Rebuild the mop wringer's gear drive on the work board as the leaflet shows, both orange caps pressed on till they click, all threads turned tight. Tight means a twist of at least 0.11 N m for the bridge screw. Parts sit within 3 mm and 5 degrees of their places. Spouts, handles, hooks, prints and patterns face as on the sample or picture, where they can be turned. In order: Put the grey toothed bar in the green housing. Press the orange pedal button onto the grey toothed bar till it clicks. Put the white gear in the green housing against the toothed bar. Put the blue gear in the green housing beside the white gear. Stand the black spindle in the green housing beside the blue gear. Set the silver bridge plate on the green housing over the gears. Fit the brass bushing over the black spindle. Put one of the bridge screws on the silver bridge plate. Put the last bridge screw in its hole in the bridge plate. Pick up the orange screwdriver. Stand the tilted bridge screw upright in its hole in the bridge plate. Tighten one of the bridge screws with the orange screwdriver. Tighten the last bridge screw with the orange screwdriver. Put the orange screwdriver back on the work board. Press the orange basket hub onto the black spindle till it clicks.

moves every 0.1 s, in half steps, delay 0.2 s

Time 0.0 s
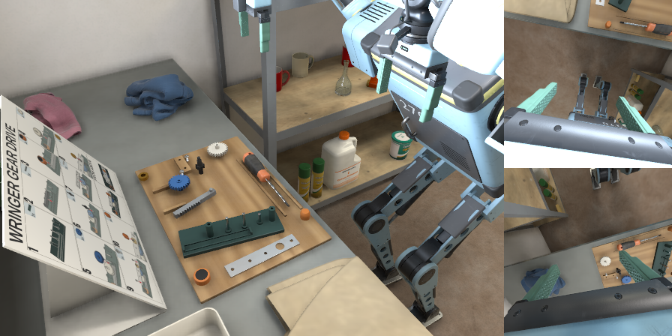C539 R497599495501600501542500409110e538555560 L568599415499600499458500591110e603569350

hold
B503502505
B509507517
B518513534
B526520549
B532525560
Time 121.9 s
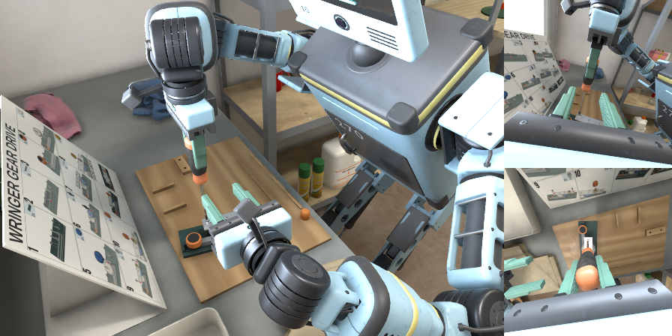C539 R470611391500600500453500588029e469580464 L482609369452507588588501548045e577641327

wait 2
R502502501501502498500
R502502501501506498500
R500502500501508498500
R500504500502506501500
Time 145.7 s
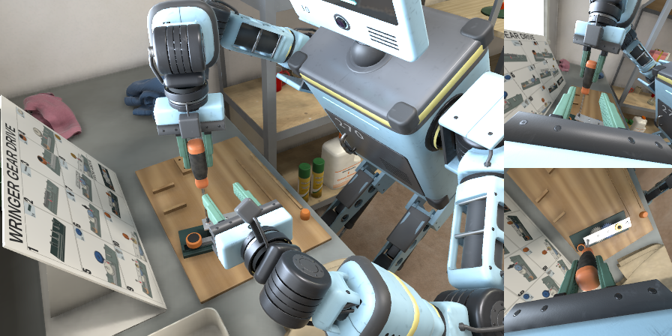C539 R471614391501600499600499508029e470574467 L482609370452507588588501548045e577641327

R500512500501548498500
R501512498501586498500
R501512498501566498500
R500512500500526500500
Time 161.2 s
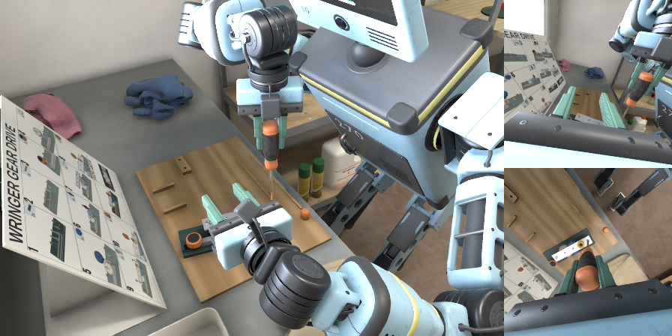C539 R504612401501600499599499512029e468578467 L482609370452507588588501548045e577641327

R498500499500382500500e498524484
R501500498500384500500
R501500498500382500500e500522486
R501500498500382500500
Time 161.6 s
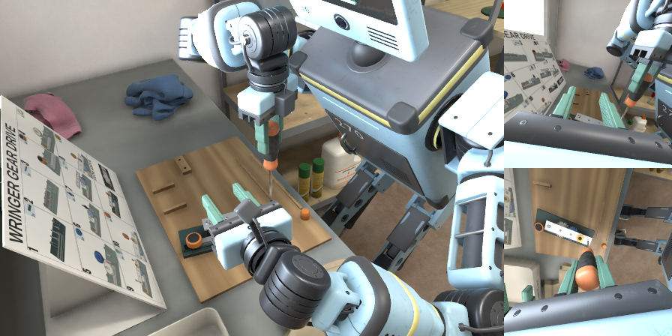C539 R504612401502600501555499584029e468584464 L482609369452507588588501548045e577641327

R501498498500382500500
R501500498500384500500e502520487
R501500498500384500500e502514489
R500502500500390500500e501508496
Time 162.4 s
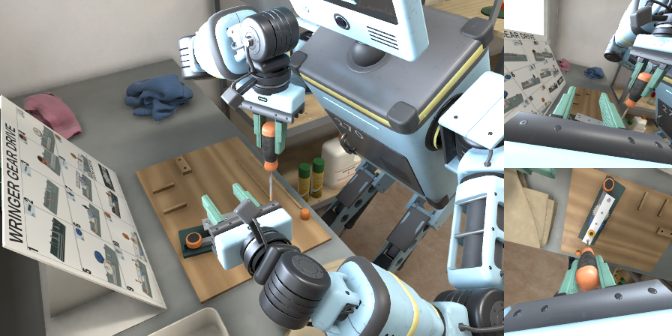C539 R504613401501600501415500553029e468591459 L482609370452507588588501548045e578641327

R497506501500616500500e496480517
R499506502500620500500
R499506502501622503500
R499506502502622501500e500478514
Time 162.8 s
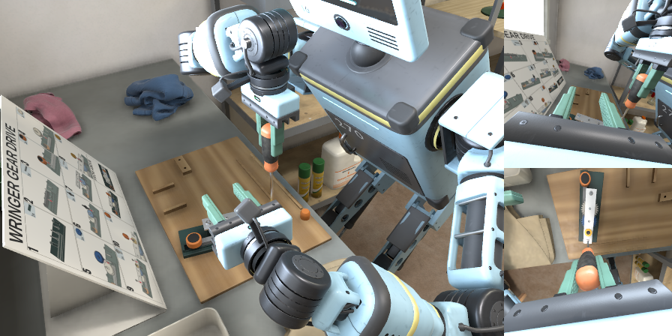C539 R504613401502600501455500589029e467588461 L482609370452507588588501548045e577641327

R497506501500622500500
R499506502500622500500
R500506500502622501500e505470513
R500506500502622501500
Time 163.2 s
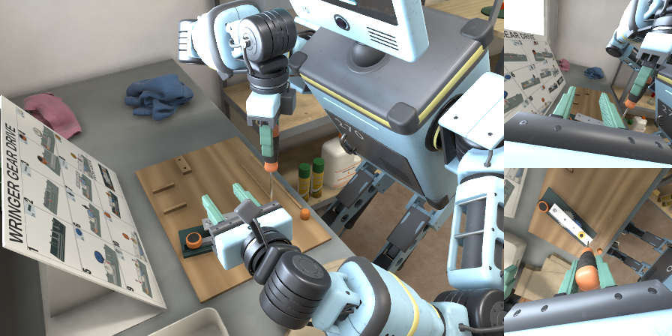C539 R504613401502600500540499592029e467584464 L482609370452507588588501548045e577641327

R500506500500622500500
R499506502500622500500e507470514
R500506500500622500500
R502506501502620501500e513466513
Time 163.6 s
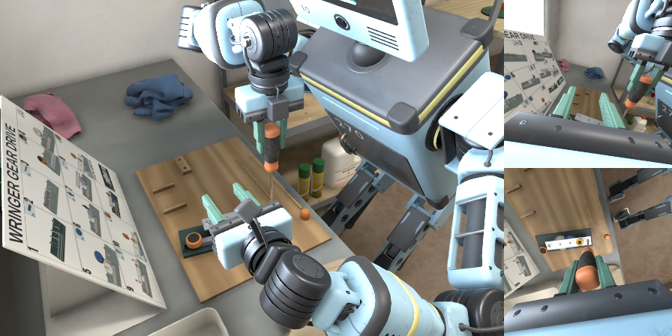C539 R504613401501600499596499527029e468578467 L482609370452507588588501548045e577641327

R501506498502622501500
R500506500500622500500e517464511
R500506500500622500500
R500506500500622500500e521464512
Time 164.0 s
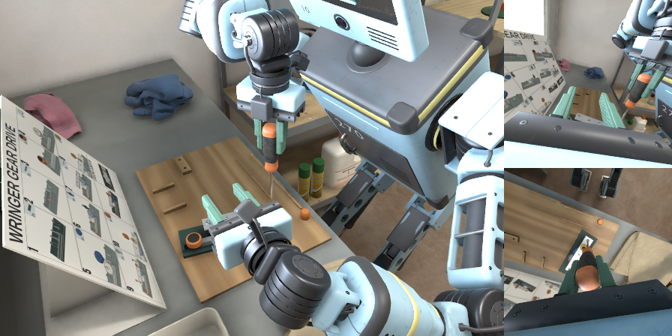C539 R505613401501600499582499442029e471571470 L482609370452507588588501548045e577641327

R501506498500620500500
R501504498500622500500e526464508
R499504497500622500500
R499504497500614500500e529464507
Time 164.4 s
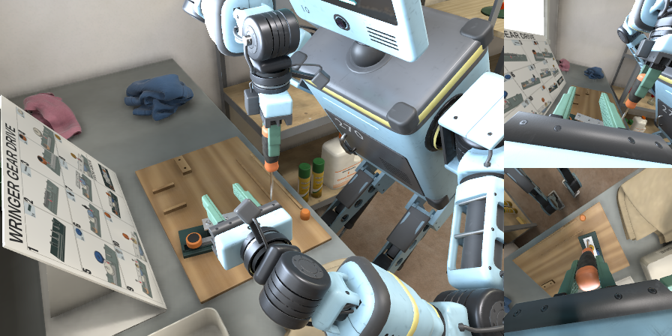C539 R505614401500600500508500400029e475563472 L482609370452507588588501548045e577641327

R499504497500572500500
R500504500499528502500
hold
hold
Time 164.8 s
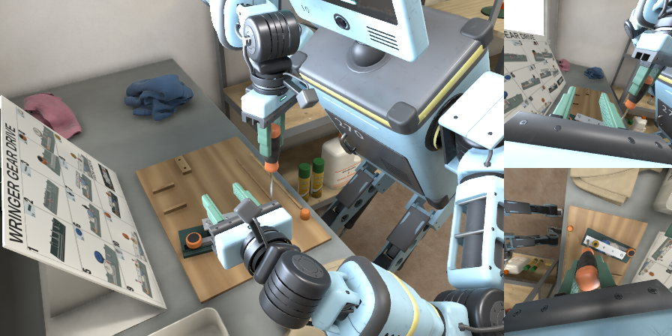C539 R505614401500600501438500421029e480557474 L482609370452507588588501548045e577641327

R498496499500492500500e492510497
R498490499500476500500
R500490500500438500500
R501496503500404500500
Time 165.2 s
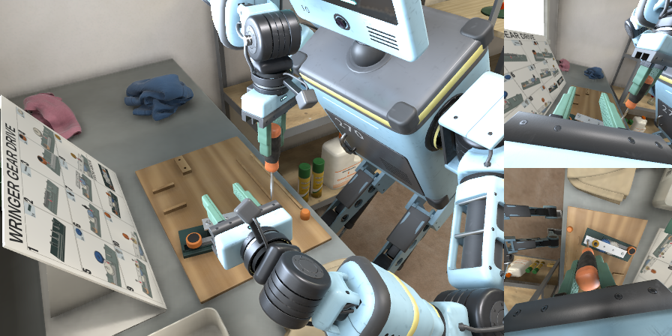C539 R505613401500600500438500421029e480557474 L482609370452507588588501548045e577641327

R499502502502386501500e475534490
R499502502502382501500
R500500500500382500500
R499500502501384498500e482532490
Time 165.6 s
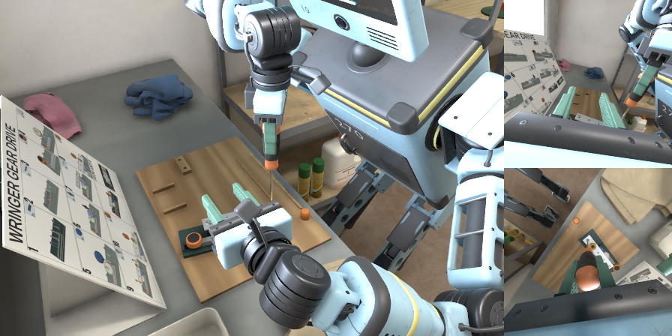C539 R505612401500600500496500400029e475563472 L482609370452507588588501548045e577641327

R499500502502384501500
R500498500500384500500
R498500499500382500500e487532487
R497502501502382501500
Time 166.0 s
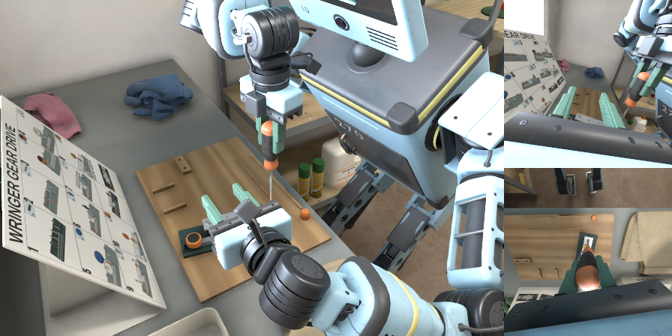C539 R505612401500600499573499432029e471570470 L482609370452507588588501548045e577641327

R500500500502384501500
R500500500500382500500e494528484
R498500499500382500500
R498500499500384500500
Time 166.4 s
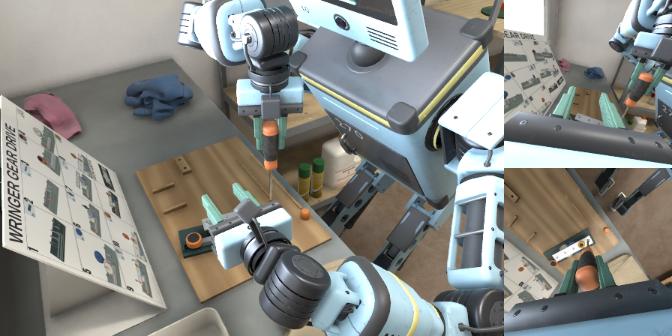C539 R504612401501600500599499512029e469578467 L482609370452507588588501548045e577641327

R499500497500384500500e498524484
R501500498500382500500
R501500498500382500500
R500500500502384501500e502518487
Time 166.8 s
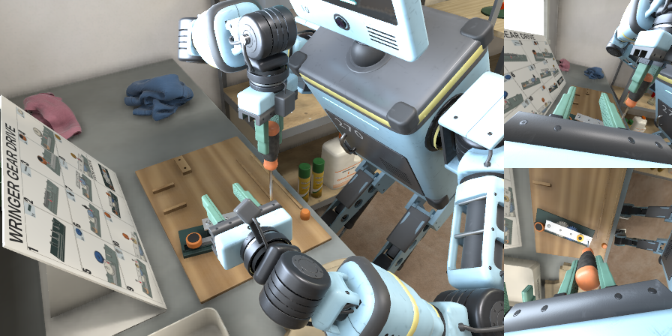C539 R504612401502600500555499584029e467584464 L482609370452507588588501548045e577641327

R500500500502384501500
R501500498500382500500
R501500498500382500500e501516491
R501502498500392500500e501508496
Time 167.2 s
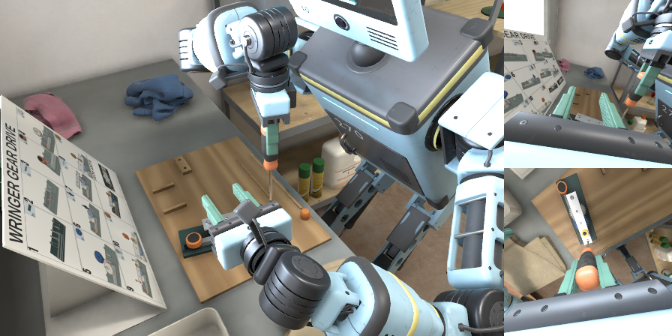C539 R504612401501600501472499596029e468588461 L482609370452507588588501548045e577641327

R500506500500430500500
R500512500500482500500
R500510500500546500500e496494509
R497508501500594500500e497484512
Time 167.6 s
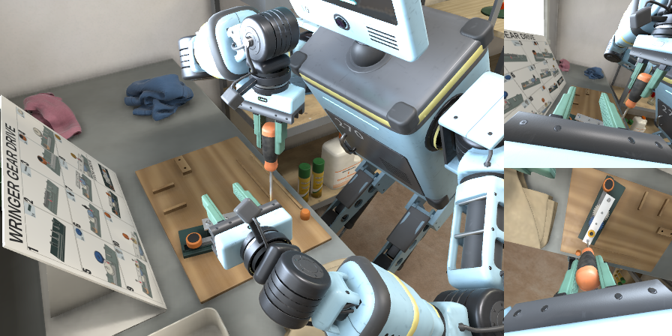C539 R504613401500600501415500553029e468591459 L482609370452507588588501548045e577640327

R497506501500616500500e496480517
R499506502500620500500
R499506502501622503500
R500506500502622501500e500478514
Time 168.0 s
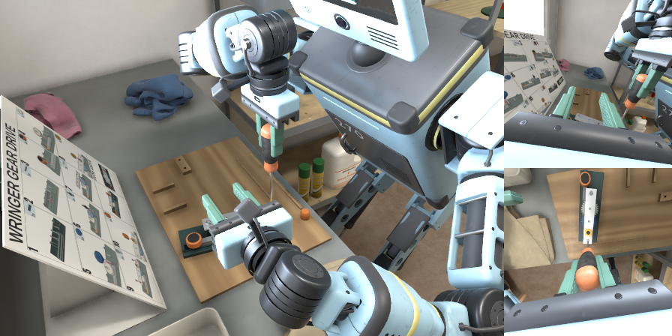C539 R504613401502600501455500589029e467589461 L482609370452507588588501548045e577641327

R499506502500622500500
R499506502500622500500
R500506500500622500500e504470515
R500506500502622501500
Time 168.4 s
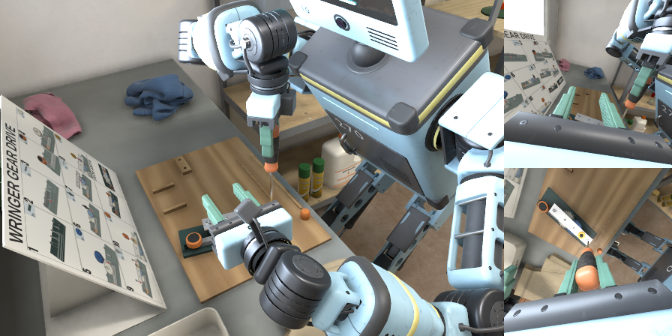C539 R504614401502600500540499592029e467584464 L482609370452507588588501548045e577641327

R500506500500622500500
R500506500500622500500e507470514
R500506500500622500500
R500506500500620500500
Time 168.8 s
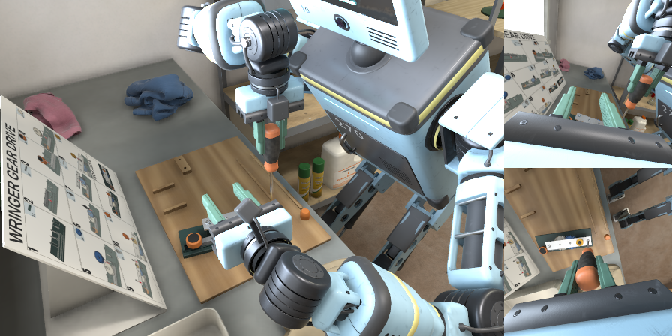C539 R504614401501600499593499537029e468578467 L482609370452507588588501548045e577641327

R500504500500620500500e515464513
R501504498500622500500
R501504498500622500500
R501504498500622500500e520464509
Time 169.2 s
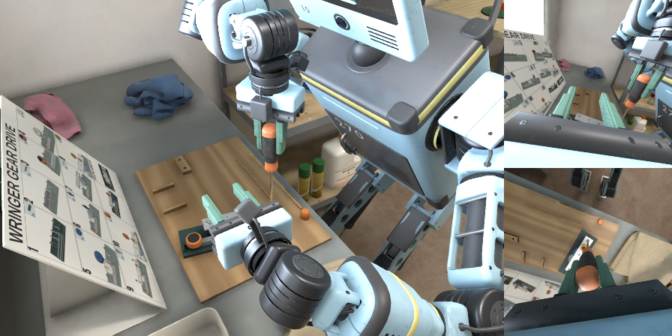C539 R505614401501600499582499443029e471571470 L482609370452507588588501548045e577641327

R501504498500622500500
R501504498500622500500e527462511
R499504497500620500500
R499504497500612500500
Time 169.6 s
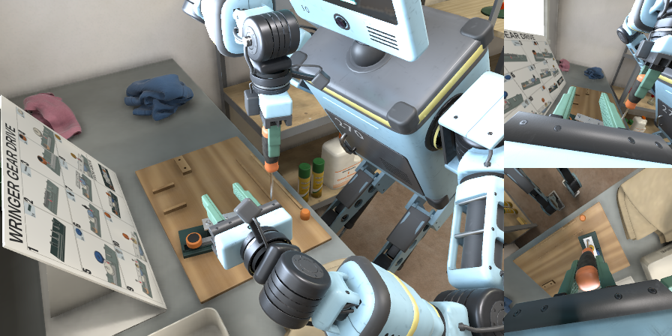C539 R505614401500600500507500400029e475564472 L482609370452507588588501548045e577641327

R500504500499572502500e518476505
R500504500499528502500
hold
hold
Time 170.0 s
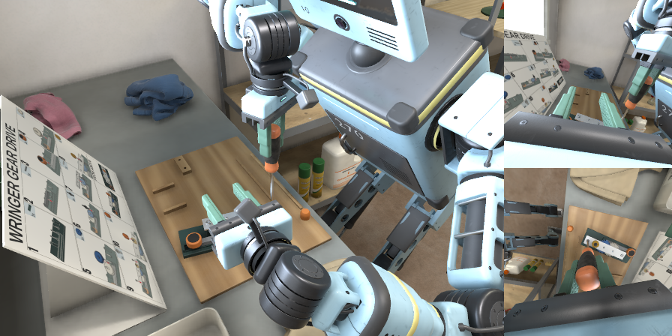C539 R505614401500600500438500422029e480557474 L482609370452507588588501548045e577641327

R498496499500490500500e492510497
R498490499500474500500
R499490502500438500500
R501496503500404500500
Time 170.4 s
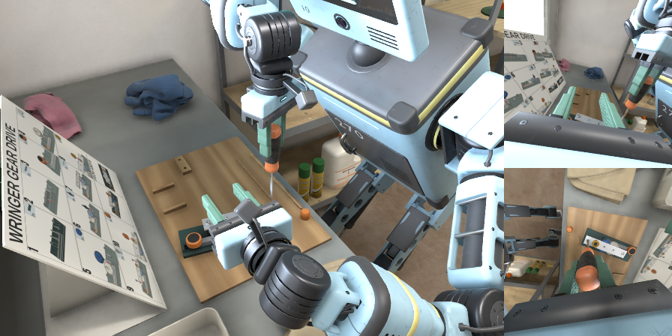C539 R505614401500600501438500421029e479558473 L482609370452507588588501548045e577641327

R499502502500388500500e477532492
R500502500500384500500
R500500500500382500500
R499500502502384501500e482534488
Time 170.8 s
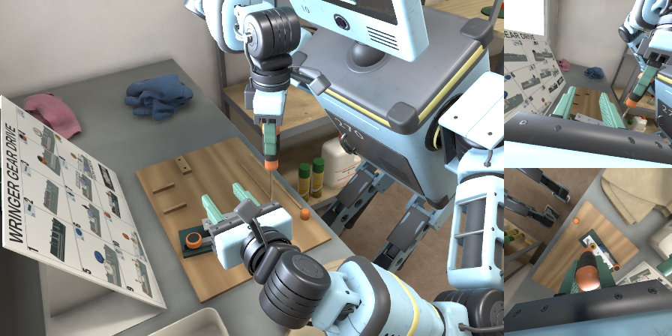C539 R505613401500600500496500400029e475563472 L482609370452507588588501548045e577641327

R499500502502384501500
R500500500500382500500e489528488
R500500500500382500500
R497500501502384501500
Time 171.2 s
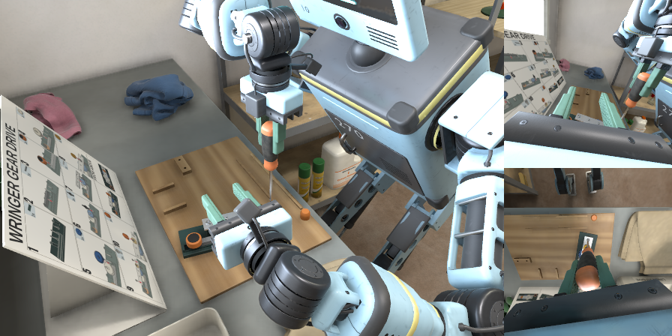C539 R505613401500600499573499432029e471571470 L482609370452507588588501548045e577641327

R499500502502384501500e492528487
R498500499500382500500
R499500497500382500500
R498500499500384500500e496528485
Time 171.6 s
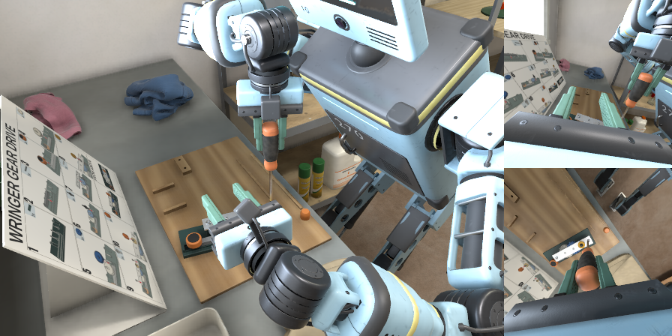C539 R504613401501600500599499512029e468578467 L482609370452507588588501548045e577641327

R500500500500384500500
R500500500502382501500e499522487
R501500498502382501500
R501500498500382500500
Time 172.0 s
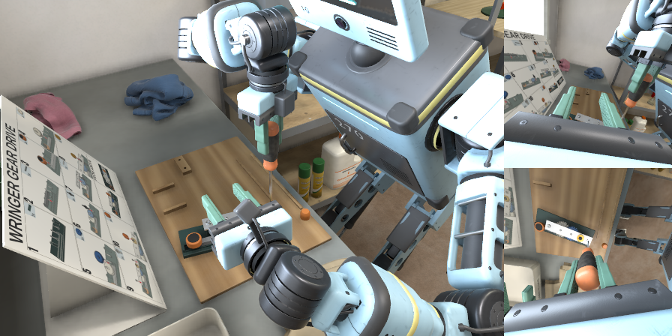C539 R504612401502600500555499584029e467584464 L482609370452507588588501548045e577641327

R501500498500384500500e499520490
R501500498500384500500e502512489
R501500498500386500500e503506492
R501502498500394500500e501494503
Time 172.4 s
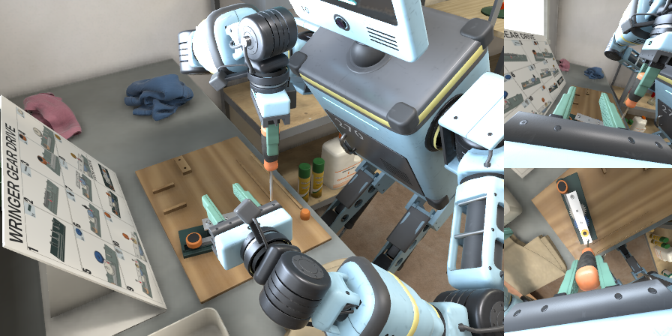C539 R504613401501600501482500598029e467589461 L482609369452507588588501548045e577641327

R500506500500428500500e499480512
R500510500500474500500e497482515
R499510502500532500500e498488511
R497510501500584500500e499482512
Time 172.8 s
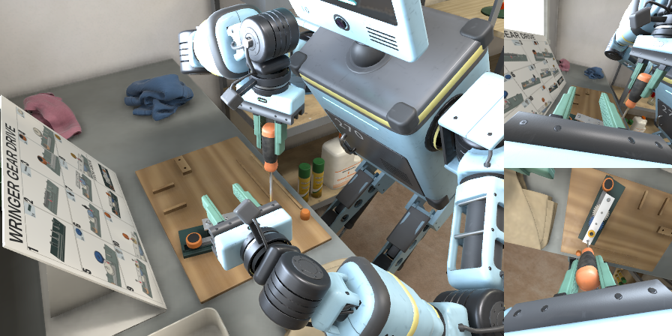C539 R504613401501600501415500553029e468588461 L482609369452507588588501548045e577641327

R497510501500610500500e499478516
R497512501500616500500e501478513
R500512500502618501500
R498512499502618501500
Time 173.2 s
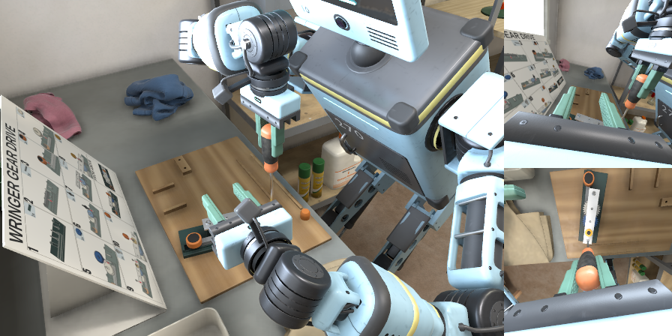C539 R504614401502600501449500586029e467583464 L482609370452507588588501548045e577641327

R497512501500618500500e503478514
R499512502500618500500e503474517
R499512502500618500500e507470514
R500512500502618501500e508472513
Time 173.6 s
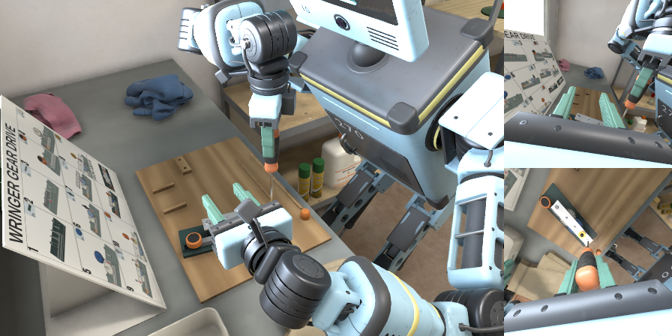C539 R504614401502600500531499595029e468578467 L482609370452507588588501548045e577641327

R500512500502618501500e509474511
R500512500500618500500e511472512
R500512500500618500500e513470513
R500512500500614500500e515472510
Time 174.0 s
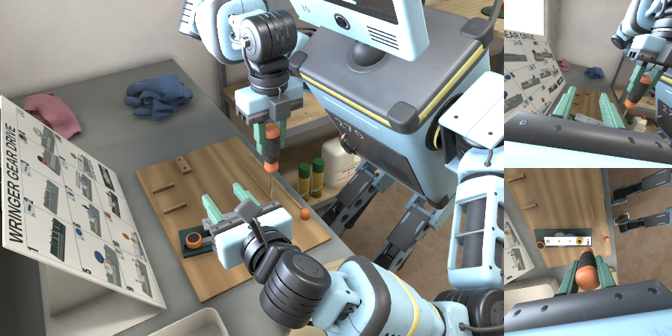C539 R504614401501600499592499538029e470572470 L482609370452507588588501548045e578641327

R500512500500580500500e509484504
R498512499502536501500e498504499
hold
hold
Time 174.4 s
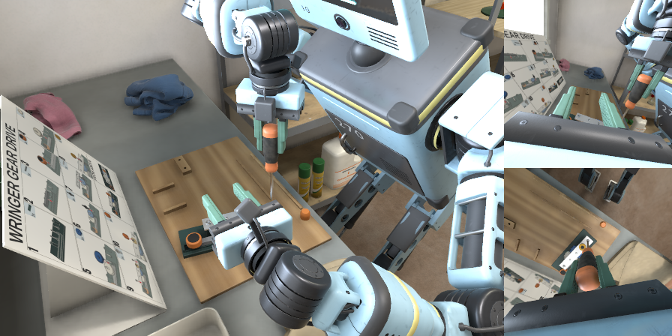C539 R505614402501600499594499466029e473566472 L482609370452507588588501548045e577641327

hold
R498510499500550500500
R500510500500588500500
R500510500500568500500e511482505
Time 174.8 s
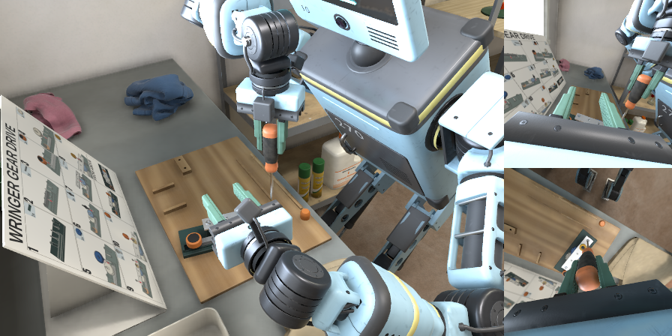C539 R505614401501600499593499463029e473567472 L482609370452507588588501548045e577641327

R500510500500530500500e506490502
R498510499e501498498
hold
hold
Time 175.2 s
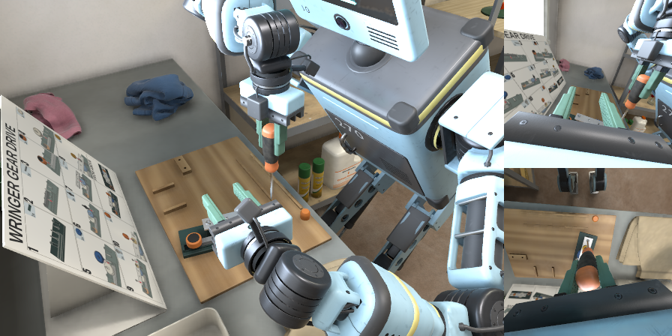C539 R505614401500600499571499429029e475563473 L482609370452507588588501548045e577641327

hold
R498498499500494500500e493512496
R498486499500486500500e489520491
R496470499500488500500e497508493
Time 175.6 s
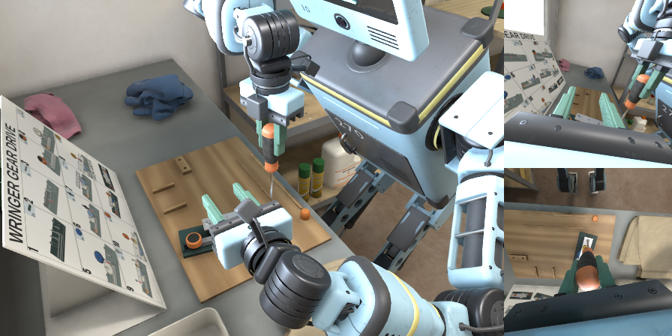C539 R505614401500600499571499429029e475563473 L482609370452507588588501548045e578641327

R494464498500490500500e505496496
R484472494500460500500e497508493
R472486491500424500500e489524488
R465496488500408500500e484534484
